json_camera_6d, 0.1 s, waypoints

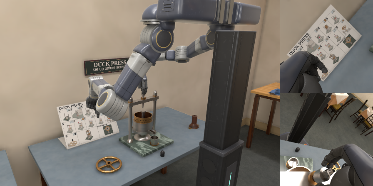R 22 -13 1388, -2 96 28, 19 28 -94, 36, tips 15 21 125, 24 72 126, 7 72 125, -10 40 66, -22 39 60. L -243 116 1194, -2 96 28, 35 27 -90, 31, tips 15 -15 124, 15 -78 125, 7 -44 74, -10 -40 66, -21 -40 59. Base. Camera 740, 2 -96 -28
{"right": {"position": [0.022, -0.013, 1.388], "rotation": [0.982, -0.036, 0.185, 0.187, 0.276, -0.943], "gripper": 0.036, "thumb": [0.015, 0.021, 0.125], "index": [0.024, 0.072, 0.126], "middle": [0.007, 0.072, 0.125], "ring": [-0.010, 0.040, 0.066], "little": [-0.022, 0.039, 0.060]}, "left": {"position": [-0.243, 0.116, 1.194], "rotation": [0.935, -0.083, 0.345, 0.354, 0.268, -0.896], "gripper": 0.031, "thumb": [0.015, -0.015, 0.124], "index": [0.015, -0.078, 0.125], "middle": [0.007, -0.044, 0.074], "ring": [-0.010, -0.040, 0.066], "little": [-0.021, -0.040, 0.059]}, "base": [0.000, 0.000, 0.000]}

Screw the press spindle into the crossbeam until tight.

{"right": {"position": [0.023, -0.013, 1.388], "rotation": [0.916, -0.101, 0.387, 0.400, 0.264, -0.878], "gripper": 0.036, "thumb": [0.015, 0.021, 0.125], "index": [0.024, 0.072, 0.126], "middle": [0.007, 0.072, 0.125], "ring": [-0.010, 0.041, 0.064], "little": [-0.021, 0.039, 0.060]}, "left": {"position": [-0.243, 0.116, 1.193], "rotation": [0.938, -0.079, 0.337, 0.345, 0.269, -0.899], "gripper": 0.031, "thumb": [0.015, -0.015, 0.125], "index": [0.015, -0.079, 0.125], "middle": [0.007, -0.043, 0.073], "ring": [-0.010, -0.040, 0.065], "little": [-0.021, -0.040, 0.059]}, "base": [0.000, 0.000, 0.001]}
